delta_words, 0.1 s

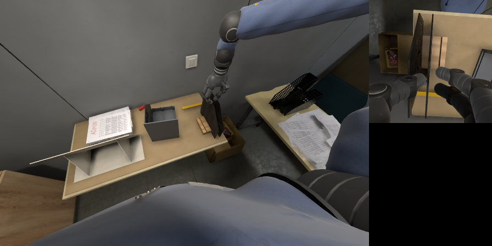R 167 531 528, 0 100 0, -94 0 -33, 15, tips 0 -20 176, 15 18 178, -15 18 178. Base. Head -5 56. Camera 1730, 0 83 55, 100 0 0

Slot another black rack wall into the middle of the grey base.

R right 2 down 19 tipaway 0 open 1t500500500i500500500m500500500 B500500500
